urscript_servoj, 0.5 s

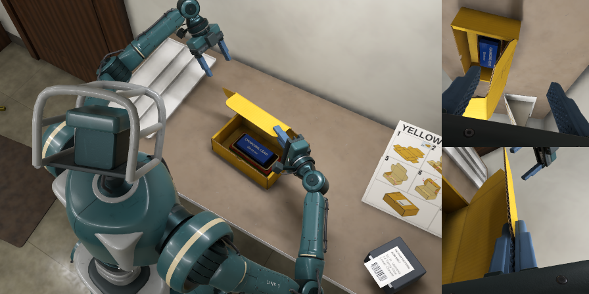R joints 29 42 -35 101 118 -37 34, 513 -82 227, 37 93 -7, 18 0 98, 2. L joints 70 33 -42 61 88 -100 -66, 585 220 242, 0 -54 -84, 100 0 0, 80. Torso joints 381. Base. Camera -147 -510 1366, 38 38 -84, 67 -74 -4
servoj([0.5099, 0.7282, -0.6059, 1.7671, 2.0576, -0.6513, 0.5988]) # right
rq_move(249) # right
servoj([1.2225, 0.5781, -0.7382, 1.0717, 1.5332, -1.7507, -1.1591]) # left
rq_move(71) # left
set_torso([0.381])
set_base([0.000, 0.000, 0.0000])

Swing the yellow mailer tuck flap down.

servoj([0.3282, 0.4556, -0.3495, 1.5828, 2.1684, -0.8730, -0.2997]) # right
rq_move(255) # right
servoj([1.2198, 0.5782, -0.7388, 1.0721, 1.5322, -1.7483, -1.1604]) # left
set_torso([0.382])
set_base([0.000, 0.000, -0.0003])
